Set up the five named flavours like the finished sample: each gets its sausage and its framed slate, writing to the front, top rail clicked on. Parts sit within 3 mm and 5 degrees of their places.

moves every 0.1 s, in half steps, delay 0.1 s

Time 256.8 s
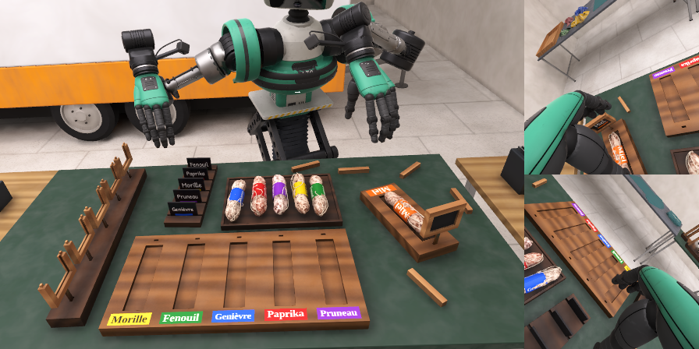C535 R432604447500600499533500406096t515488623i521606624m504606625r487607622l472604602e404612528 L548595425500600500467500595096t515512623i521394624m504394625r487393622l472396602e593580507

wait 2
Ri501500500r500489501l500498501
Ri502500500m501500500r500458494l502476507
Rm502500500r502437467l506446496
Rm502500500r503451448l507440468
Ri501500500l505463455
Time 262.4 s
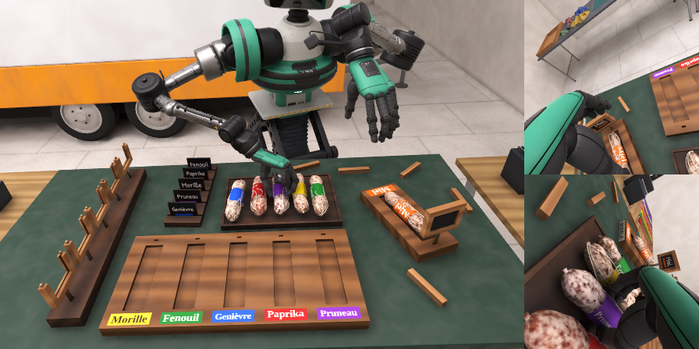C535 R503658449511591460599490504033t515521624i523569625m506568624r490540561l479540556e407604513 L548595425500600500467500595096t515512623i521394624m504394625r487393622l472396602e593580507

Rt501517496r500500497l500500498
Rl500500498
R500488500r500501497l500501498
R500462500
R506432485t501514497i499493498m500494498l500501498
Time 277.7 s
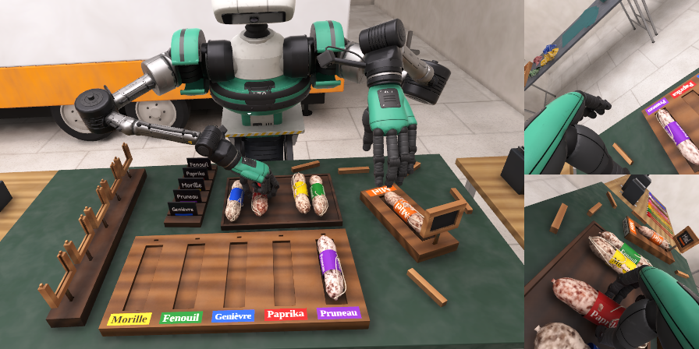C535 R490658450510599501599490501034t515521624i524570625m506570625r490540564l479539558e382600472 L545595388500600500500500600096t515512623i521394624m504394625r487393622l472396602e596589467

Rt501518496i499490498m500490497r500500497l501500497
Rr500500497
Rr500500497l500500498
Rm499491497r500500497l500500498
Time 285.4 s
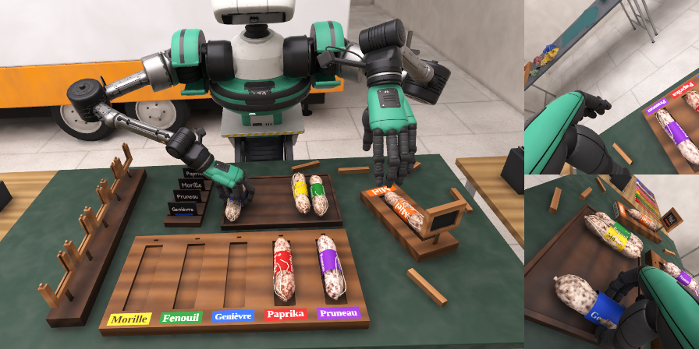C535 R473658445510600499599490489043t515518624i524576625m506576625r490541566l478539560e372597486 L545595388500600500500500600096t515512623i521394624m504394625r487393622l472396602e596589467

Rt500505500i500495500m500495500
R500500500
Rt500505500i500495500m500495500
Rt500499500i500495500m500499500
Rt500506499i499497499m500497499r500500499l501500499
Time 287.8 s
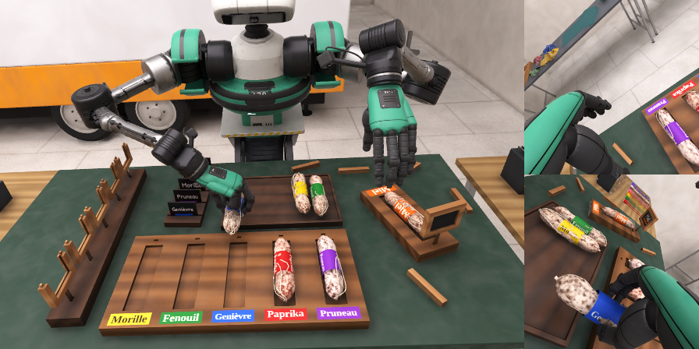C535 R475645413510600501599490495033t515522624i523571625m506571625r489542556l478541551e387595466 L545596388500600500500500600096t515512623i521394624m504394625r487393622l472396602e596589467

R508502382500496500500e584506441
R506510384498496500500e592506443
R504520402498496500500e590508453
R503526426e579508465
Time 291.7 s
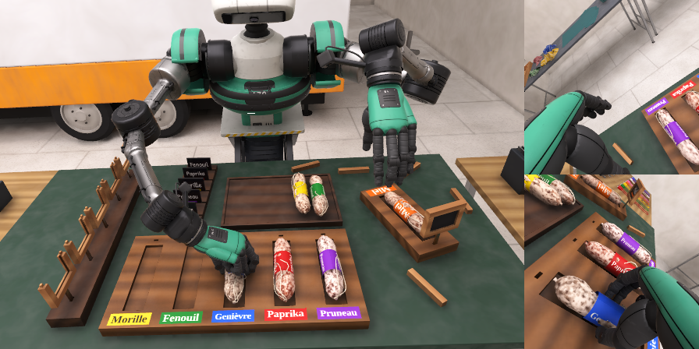C535 R477657382510600501600490500036t515519625i524571625m506570625r490540566l479539560e413601452 L545595389500600500500500600096t515512623i521394624m504394625r487393622l472396602e596589467

Rt502518496i499490498m500491497l501500497
Rr500500497
Ri499493499r500500497l501501497
hold
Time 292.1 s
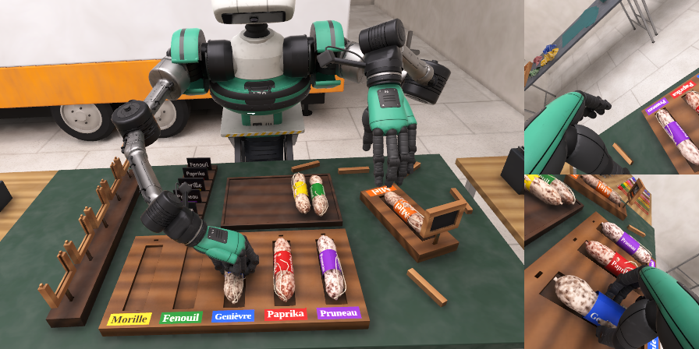C535 R477658382510600501600490500034t515520624i524569625m506569625r491540562l479539556e413601452 L545595389500600500500500600096t515512623i521394624m504394625r487393622l472396602e596589467

Rr499500497l500500498
Rr499500497l500500498
hold
Rt501517496r500501498l500501498
R502502500
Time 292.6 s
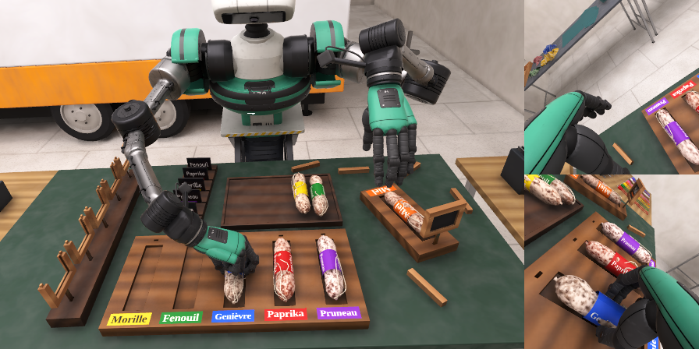C535 R477658382510600501600490500034t515521624i523569625m506569625r490540558l479540553e413601452 L545595389500600500500500600096t515512623i521394624m504394625r487393622l472396602e596589467

R502500502t501513498i500494499m500494499
Rt500504500i500498500m500498500
Rt500499500i500501500m500500499r500499501l500499501
Rt500499500m500501500
R498500500t500498500i500501500m500501500
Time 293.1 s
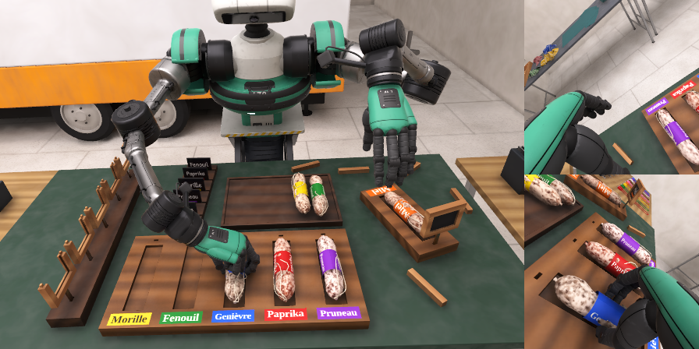C535 R477657382510600501600490500036t515519624i524570626m507570625r490540558l478540553e413601452 L545595388500600500500500600096t515512623i521394624m504394625r487393622l472396602e596589467

Rt500499500i500501500m500501500
Rt500498500i500502500m500502500
Rt500497500i500502500
R500500500t500496500
hold
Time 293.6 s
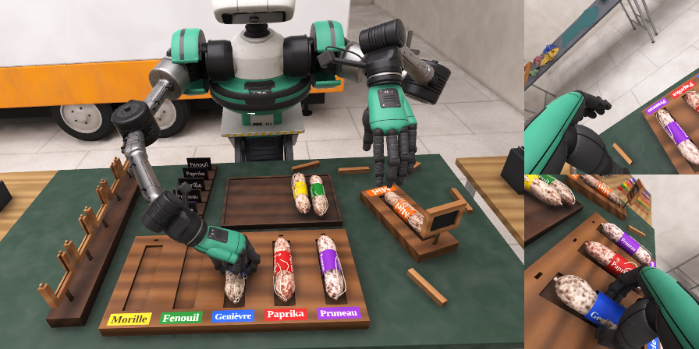C535 R477657382510600501600490500041t515517624i524573626m507573625r490540558l478540553e413601452 L545595388500600500500500600096t515512623i521394624m504394625r487393622l472396602e596589467

Rt500497500
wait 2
R500476500t500497500i500502500m500502500
R502450506t500496500
R515432525t501500500i500503500m500503500r500500502l501500502e466470505
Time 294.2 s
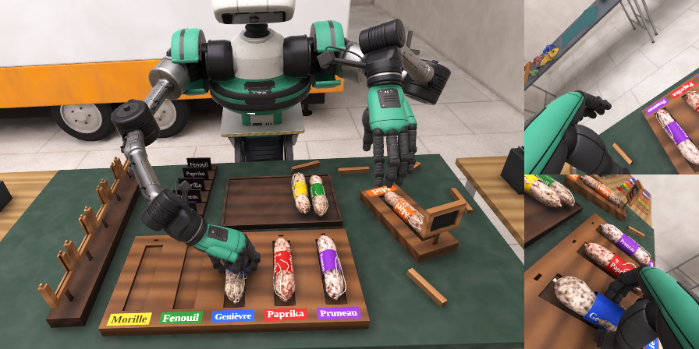C535 R477653382510600501600490500046t515513624i524575626m507574625r490540558l478540553e412599452 L545595388500600500500500600096t515512623i521394624m504394625r487393622l472396602e596589467

R530436551t500503500r500500503l501499502e452470512
R543452574i500502500m500502500r500499503l501498503
R551472588500500500500r500500502
R555490594r500500502l500500502
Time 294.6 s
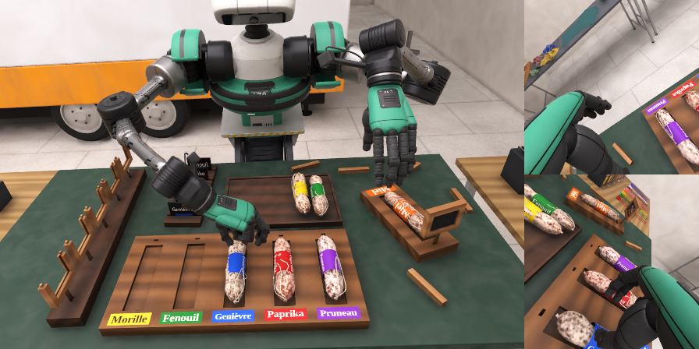C535 R485643395510600501600490500046t515516624i524577626m507577625r490539562l479538556e403595455 L545595388500600500500500600096t515512623i521394624m504394625r487393622l472396602e596589467

R557498594500500500500r500500502
R557502594r500500502l500500501e480492511
R557502594500500500500r500500502l500500502e486488507
R557500594e494488502
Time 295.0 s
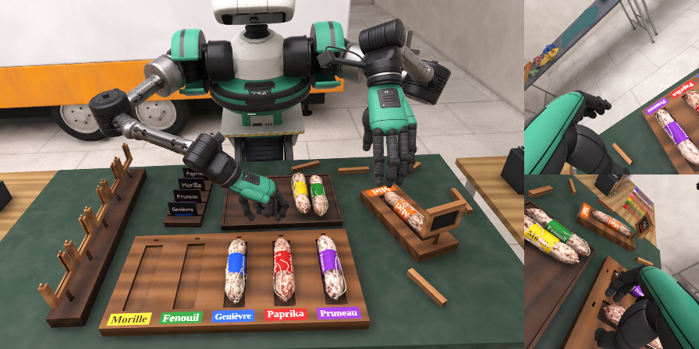C535 R496642414510600500600490500046t515516624i524577626m507577625r490539564l479538558e398594457 L545595388500600500500500600096t515512623i521394624m504394625r487393622l472396602e596589467

R555502594500500500500r500501501e500492500
R555502594r500501501l500501501e506492496
R557502592e514490491
R557508592500500500500
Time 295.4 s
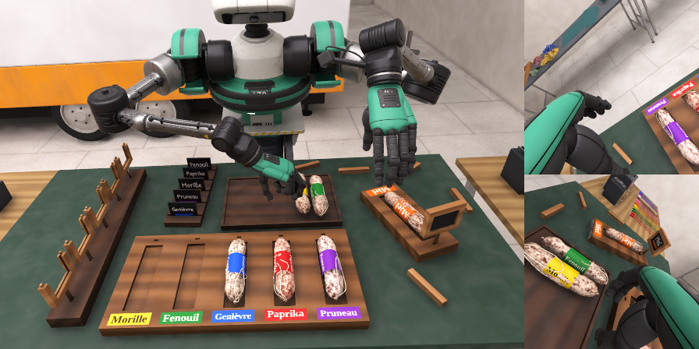C535 R508643433510600501600490500046t515516624i524577626m507577625r490540566l478539560e399592457 L545596389500600500500500600096t515512623i521394624m504394625r487393622l472396602e596589467

R555512588498500500500
R547518576
R534518559
R519512533
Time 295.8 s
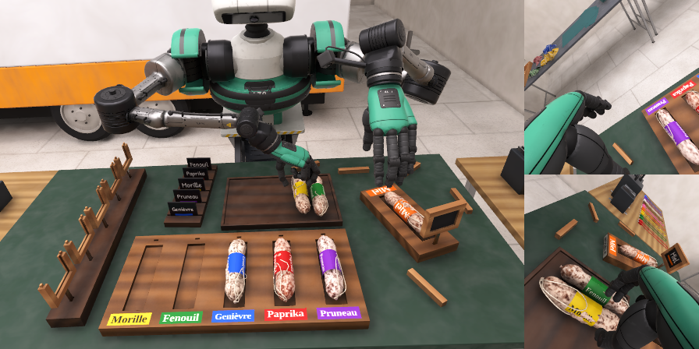C535 R517645448510600500600490501046t515516624i524577626m507577625r490540566l478539560e404592454 L545595389500600500500500600096t515512623i521394624m504394625r487393622l472396602e596589467

hold
hold
hold
R498520502
R496542504
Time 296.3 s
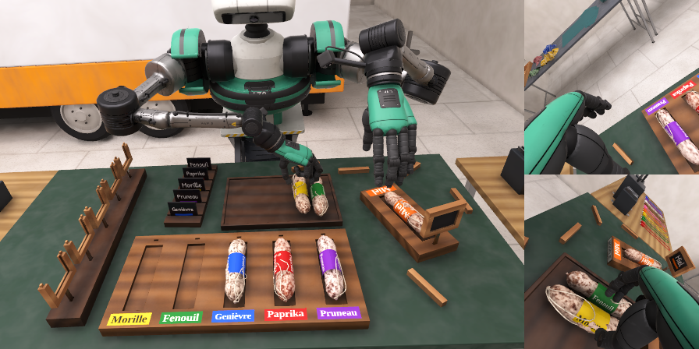C535 R518646450510600500600490501046t515516624i524577626m507577625r490540566l478539560e405593454 L545595388500600500500500600096t515512623i521394624m504394625r487393622l472396602e596589467

R492550504
R490540500e494512504
R488522500
R490510500
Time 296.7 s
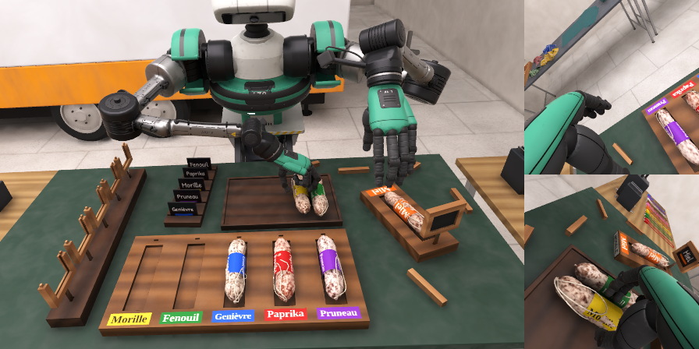C535 R516655451510600500600490501046t515516624i524577626m507577625r490540566l478539560e404596455 L545595388500600500500500600096t515512623i521394624m504394625r487393622l472396602e596589467

R496508500
R502516500
R502514500
Rt500502501i500497500
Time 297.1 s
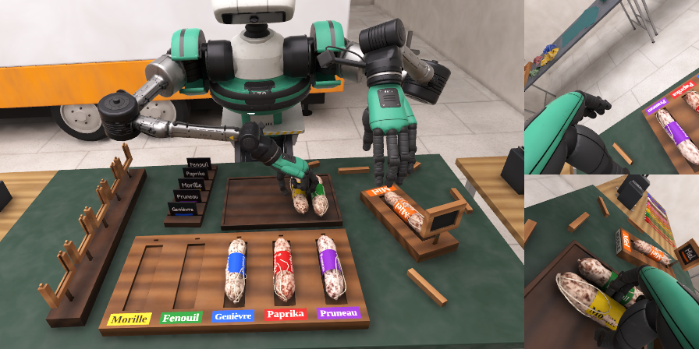C535 R516656451511599500599489501046t515516624i524578626m507576625r490540566l478539560e403597455 L545595389500600500500500600096t515512623i521394624m504394625r487393622l472396602e596589467

R500514500t500505501i500494500
Rt500505500
Rt500505500i500501500
Rt500505500i500502500
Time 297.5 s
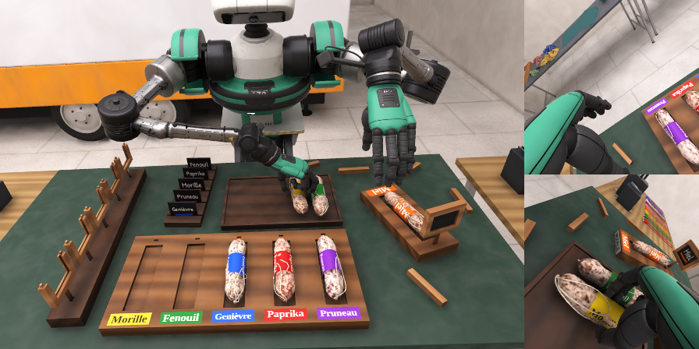C535 R516656451512599500599488501039t515521625i524573626m507576624r490540566l478539560e403597455 L545595389500600500500500600096t515512623i521394624m504394625r487393622l472396602e596589467

Rt500504500
Rt500505500
Rt500502500i500498500
Rt500507498i499495499m499498500r500500499l501500499
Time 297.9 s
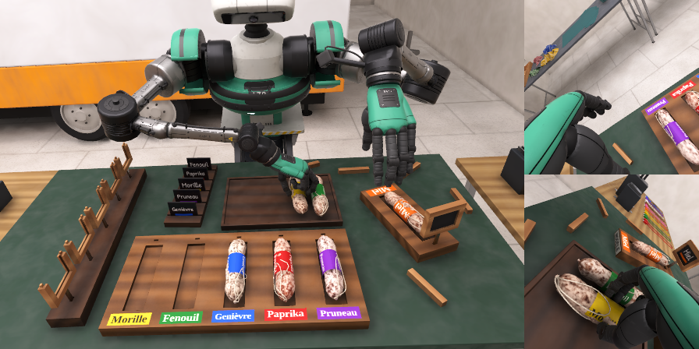C535 R516656451512599500599488501036t515525625i524575626m507576624r490540566l478539560e403597455 L545595389500600500500500600096t515512623i521394624m504394625r487393622l472396602e596589467

Rt501512496i499492498m499495499r500500497l501500497
Rt501516495i499491498m499493499
Ri499491498r500500497l501500497
Ri499490498r500500497
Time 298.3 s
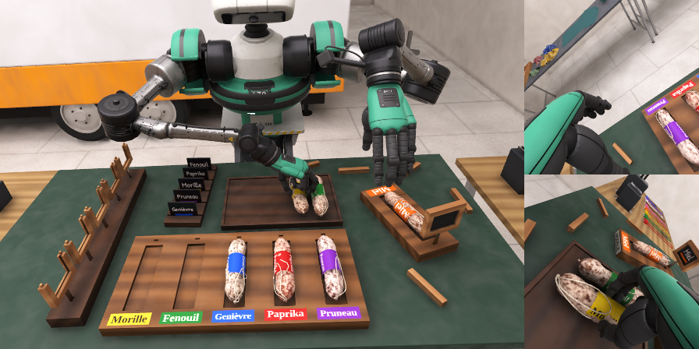C535 R516656451512599500599488501031t515528624i524574625m506574624r490540563l479539557e403597455 L545595389500600500500500600096t515512623i521394624m504394625r487393622l472396602e596589467

Rl500500498
Rr500500497l500500498
Rl500500498
R500498500r499501497l500501498
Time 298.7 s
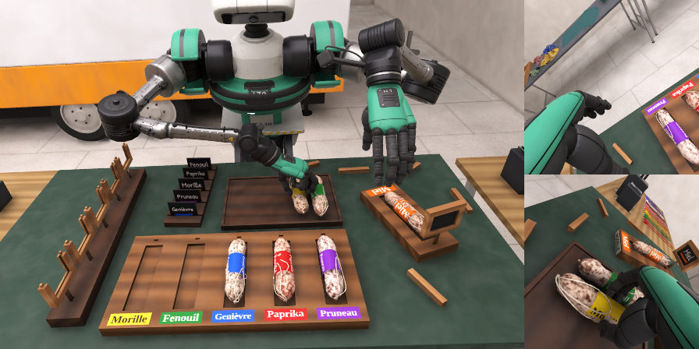C535 R516656451512599500599488501031t515528624i524574625m506574624r491540559l479539554e403597455 L545595389500600500500500600096t515512623i521394624m504394625r487393622l472396602e596589467

R500474500
R490452490
R465440473r500501499l500501498
R436450456
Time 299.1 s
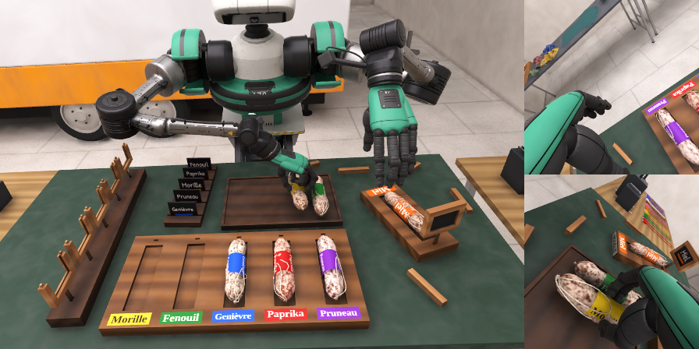C535 R513649448510599500599490501031t514528624i524573625m506574625r490541557l478541552e401594456 L546595388500600500500500600096t515512623i521394624m504394625r487393622l472396602e596589467

R418464443502500500500
R412474437r500501499l500501499
R412480435e447492538
R412480435e455492536
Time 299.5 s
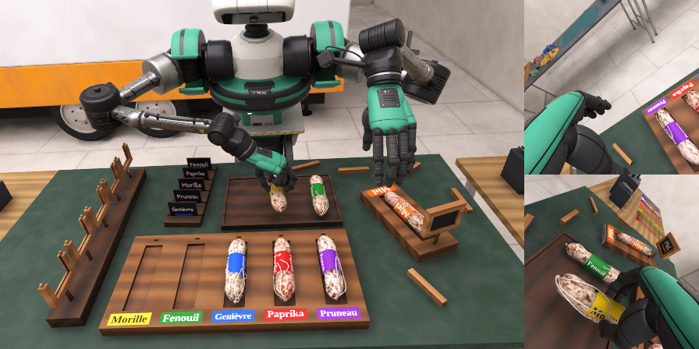C535 R496644436510599500599490500031t514528624i524573625m506574625r490542556l478542551e389592464 L545595388500600500500500600096t515512623i521394624m504394625r487393622l472396602e596589467

R411478433502500500500e463494531
R412478435e471498527
R411480433e477498523
R411480433e481496519
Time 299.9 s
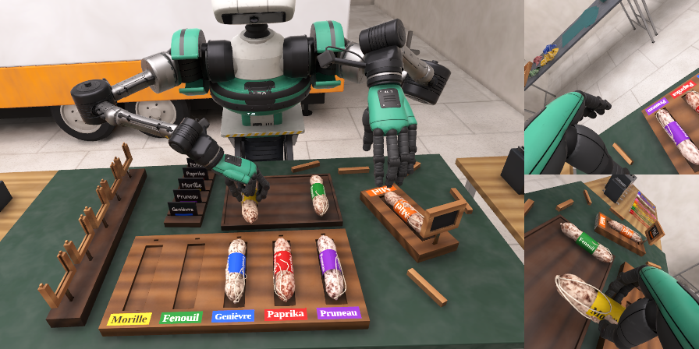C535 R478640422510599501599490500031t514528624i524573625m506574625r490542556l478542551e383591469 L545595388500600500500500600096t515512623i521394624m504394625r487393622l472396602e596589467

R412482435500500500500e486494513
R412484435
R409488433m500494498r500501500
R409498433
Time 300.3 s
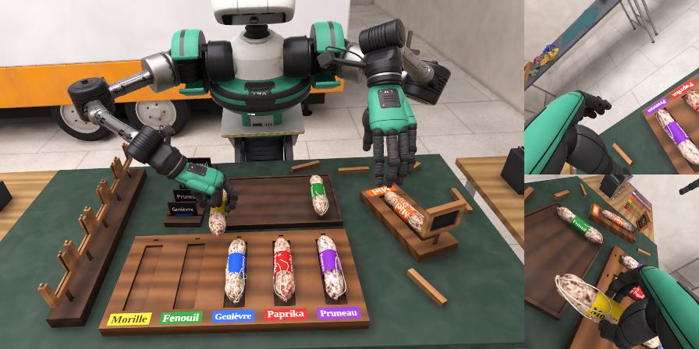C535 R460637409510599501599490500031t514528624i524573625m506574625r490543556l478542551e381591471 L545595388500600500500500600096t515512623i521394624m504394625r487393622l472396602e596589467

R411506433502500500500
R414514435
R414520435
R414528435e529504473
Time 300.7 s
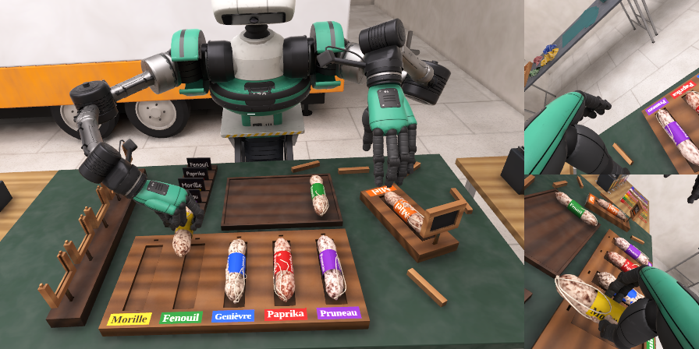C535 R443640395511599502599489500031t514528624i524573625m506574624r490543556l478542550e384593469 L545595388500600500500500600096t515512623i521394624m504394625r487393622l472396602e596589467

R416536437e539504467
R426536443
R440534454
R461524469
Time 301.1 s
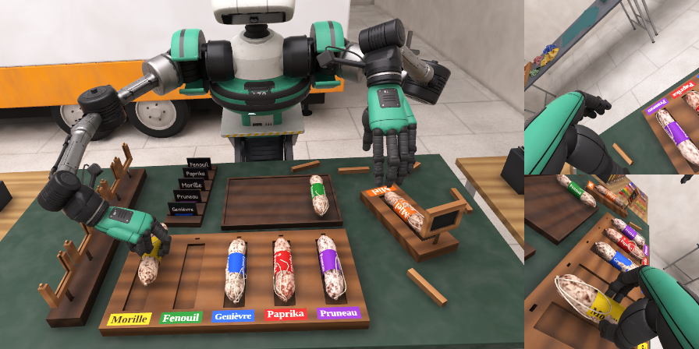C535 R427648384511599502599489500031t514528624i524573625m506574624r490543556l478542550e392594461 L545595388500600500500500600096t515512623i521394624m504394625r487393622l472396602e596589467

R481512487
Rt502513497
R500498500
hold
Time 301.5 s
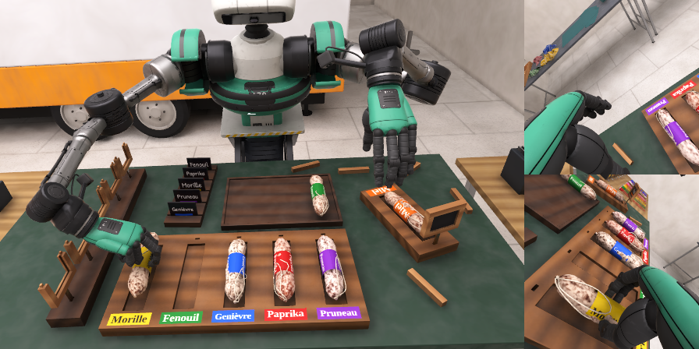C535 R425650382510599502600490500031t514528624i524573625m506574624r490543556l478542550e395595460 L545595388500600500500500600096t515512623i521394624m504394625r487393622l472396602e596589467

Rt502515496m500493498
R500500500
R498512496498502500500
R496526494
R496532494
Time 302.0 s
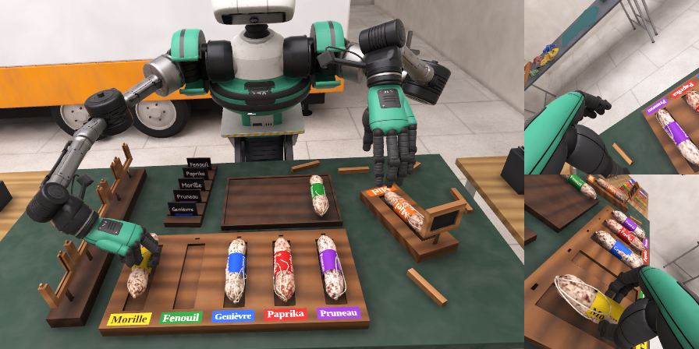C535 R425652381510600501600490499031t515528624i524573625m506573624r490543556l478542550e396596459 L545595388500600500500500600096t515512623i521394624m504394625r487393622l472396602e596589467

R498530496
R502522500
R500514500t502511498i499493499m500495499
R500510502t500504499i500498500m500498500
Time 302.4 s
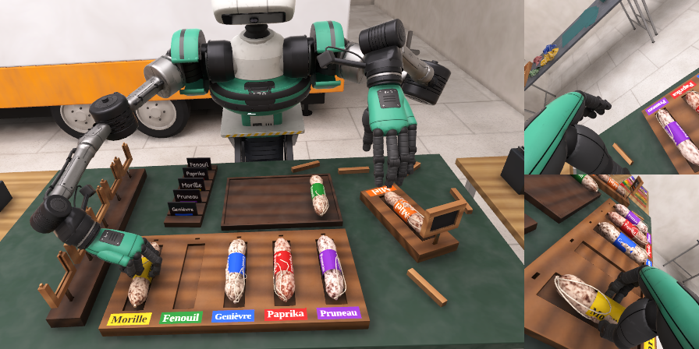C535 R424657380510600500600490499031t515527624i524573625m506573624r490543556l478542550e398598458 L545595388500600500500500600096t515512623i521394624m504394625r487393622l472396602e596589467

Rt500499500i500501500m500501500
Rt500499500i500501500m500502500
Rt500499500i500502500m500502500
hold
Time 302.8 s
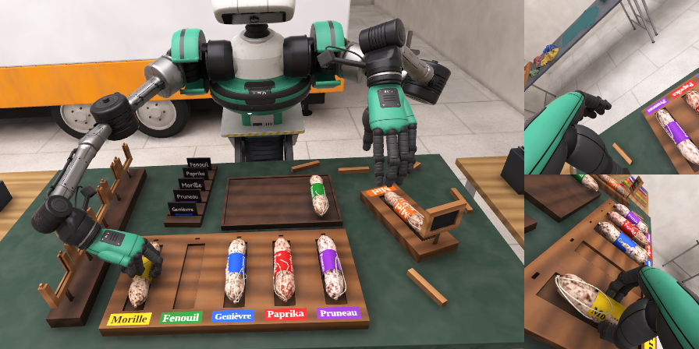C535 R424658380510600500600490499035t514525624i524575625m506575624r490543556l478542550e398598458 L545596388500600500500500600096t515512623i521394624m504394625r487393622l472396602e596589467

Rt500498500i500503500m500502500
Ri500502500
Ri500501500
Ri500498500m500499500
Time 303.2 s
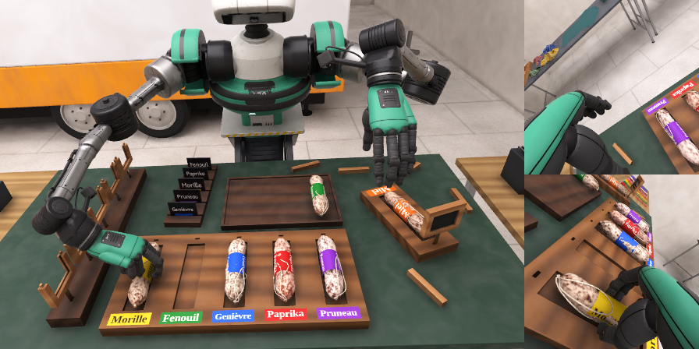C535 R424658381510600501600490499039t514523624i524577625m506577624r490543556l478542550e398598458 L545595388500600500500500600096t515512623i521394624m504394625r487393622l472396602e596589467

Rm500497500
Ri500498500m500497500
Rm500498500
hold
Rm500499500
Rt501500500
Rt501503500i500496500m500496501r500497510l501497509
